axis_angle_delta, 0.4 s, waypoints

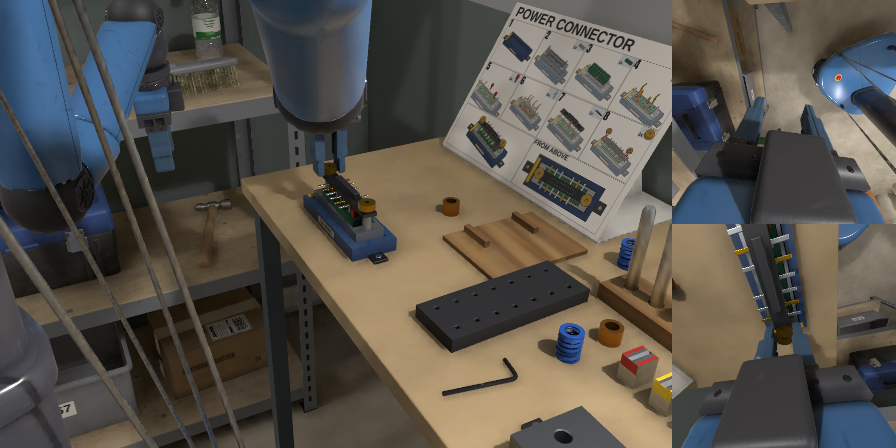R 506 190 81, 0 -1 -100, -90 43 0, 25. L 324 383 105, 9 6 -99, -56 -82 -10, 54. Base. Camera -201 -511 545, 62 60 -50, 69 -72 -2

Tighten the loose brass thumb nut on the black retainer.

right position: 0.0 0.0 0.0; rotation: 0.95 -0.31 0.01 0.5; gripper: 4.0
left position: 0.0 0.0 0.0
base: 0.0 0.0 0.0
